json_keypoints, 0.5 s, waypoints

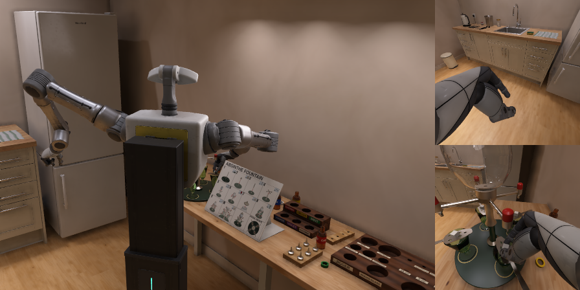R 702 -54 950, -37 35 -86, 73 68 -4, 3, tips 16 37 134, 17 63 135, 7 48 68, -12 46 60. L 283 726 1057, 52 2 -85, 16 -98 7, 13, tips 15 -30 134, 17 -71 136, 6 -47 80, -11 -43 71. Base. Camera -1373 -518 1782, 93 21 -30, 22 -97 3
{"right": {"points": [746.4, -95.4, 1053.6, 693.5, -61.2, 950.8, 709.9, -45.8, 950.0], "thumb": [16.3, 37.1, 134.2], "index": [17.0, 63.3, 135.5], "middle": [7.4, 48.3, 68.3], "ring": [-11.6, 46.3, 59.9]}, "left": {"points": [220.3, 723.3, 1159.1, 285.6, 710.0, 1057.9, 280.3, 742.4, 1055.6], "thumb": [15.2, -30.2, 134.0], "index": [16.5, -71.3, 135.6], "middle": [6.3, -47.4, 80.3], "ring": [-10.6, -43.2, 71.2]}, "base": [0.0, 0.0, 0.000]}

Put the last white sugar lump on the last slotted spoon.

{"right": {"points": [746.8, -94.5, 1050.9, 694.9, -59.3, 948.1, 709.5, -45.6, 947.4], "thumb": [16.3, 48.9, 130.5], "index": [18.5, 51.4, 131.5], "ring": [-11.6, 45.8, 60.4]}, "left": {"points": [219.9, 723.6, 1158.9, 285.5, 709.6, 1057.9, 280.0, 743.0, 1055.4], "thumb": [15.4, -30.3, 134.0], "index": [16.9, -70.4, 135.5], "middle": [6.2, -47.5, 80.5], "ring": [-10.6, -43.2, 71.3]}, "base": [-0.1, 0.1, 0.000]}
